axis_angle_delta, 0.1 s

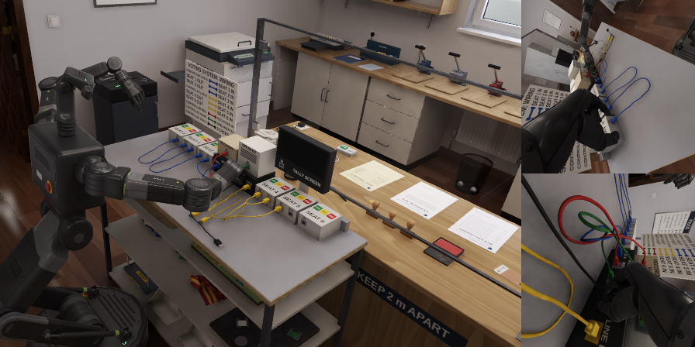R 658 -205 907, 71 1 -70, -1 100 0, 7, tips 17 30 124, 16 59 126, 7 45 63, -10 43 56, -21 41 51. L 504 399 1075, 35 0 -94, 0 100 0, 20, tips 15 -22 125, 15 -71 126, 6 -43 74, -10 -40 66, -21 -39 59. Base. Camera -505 -1516 1941, 61 62 -49, 74 -67 9

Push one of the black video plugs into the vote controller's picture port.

right position: 0.2 0.0 0.0; rotation: -0.43 -0.59 -0.68 0.3; gripper: 0.0; thumb: 0.0 2.5 -1.0; index: 0.4 -2.7 -1.3; middle: 0.0 -0.1 0.1; ring: 0.0 0.0 0.1; little: 0.0 0.0 0.2
left position: 0.1 0.0 -0.1; rotation: 0.20 0.98 0.09 0.2; gripper: 2.0; thumb: 0.0 0.0 0.0; index: 0.0 0.1 0.0; middle: 0.0 0.0 0.0; ring: 0.0 0.0 0.0; little: 0.1 0.0 -0.1
